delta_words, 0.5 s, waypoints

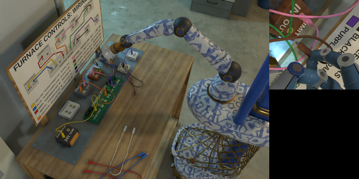R -223 1115 1140, -74 67 9, -67 -74 9, 12, tips 0 28 101, 7 -2 142, -6 -1 141. Base. Camera 2071, 1 77 63, 100 -1 0

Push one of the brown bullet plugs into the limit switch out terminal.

R right 1 down 28 away 7 tipnear 1 tipleft 4 open 1t500500500i487499493m513499493 B500500500
